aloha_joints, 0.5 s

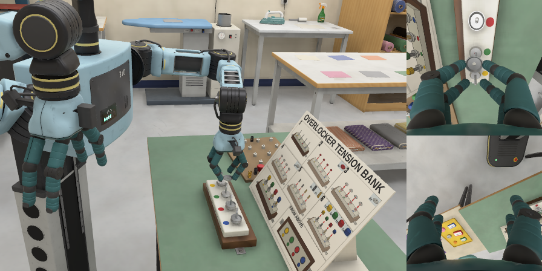R joints 47 128 -19 123 -49 102 106, 260 -398 348, 0 0 -100, 0 100 0, 112, tips 19 -66 131, 19 66 131, -19 66 131, -19 -66 131. L joints 85 35 -90 111 -95 89 -77, 414 84 109, 0 1 -100, -89 -45 0, 24, tips 18 20 131, 19 -20 131, -19 -16 130, -19 18 130. Torso joints 730. Base. Camera 578 -807 660, -23 87 -44, 96 28 5
[1.484, 0.618, -1.566, 1.940, -1.658, 1.556, -1.352, 0.22, 0.018, 0.020, 0.131, 0.019, -0.020, 0.131, -0.019, -0.016, 0.130, -0.019, 0.018, 0.130, 0.822, 2.238, -0.323, 2.155, -0.857, 1.777, 1.849, 1.00, 0.019, -0.066, 0.131, 0.019, 0.066, 0.131, -0.019, 0.066, 0.131, -0.019, -0.066, 0.131, 0.730, 0.000, 0.000, 0.000]

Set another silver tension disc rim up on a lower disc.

[1.475, 0.603, -1.572, 1.933, -1.668, 1.545, -1.343, 0.08, 0.018, 0.018, 0.131, 0.019, -0.016, 0.130, -0.019, -0.015, 0.130, -0.019, 0.017, 0.131, 0.822, 2.238, -0.324, 2.155, -0.857, 1.777, 1.849, 1.00, 0.019, -0.066, 0.131, 0.019, 0.066, 0.131, -0.019, 0.066, 0.131, -0.019, -0.066, 0.131, 0.730, 0.000, 0.000, 0.000]
